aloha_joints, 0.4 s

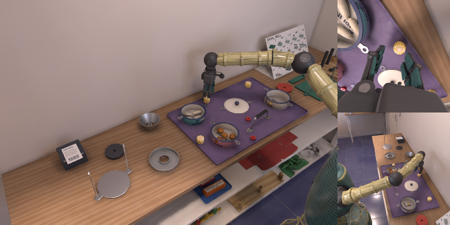R joints 116 21 57 63 -58 -83 12, 943 -147 95, 0 0 -100, 36 -93 0, 55. Torso joints 499. Base. Camera 135 975 1087, 55 -53 -65, -71 -71 -3
[2.030, 0.369, 0.999, 1.104, -1.010, -1.443, 0.210, 0.49, 0.499, 0.000, 0.000, 0.000]

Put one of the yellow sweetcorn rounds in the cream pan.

[2.031, 0.376, 0.976, 1.101, -1.003, -1.437, 0.270, 0.49, 0.499, 0.000, 0.000, -0.001]
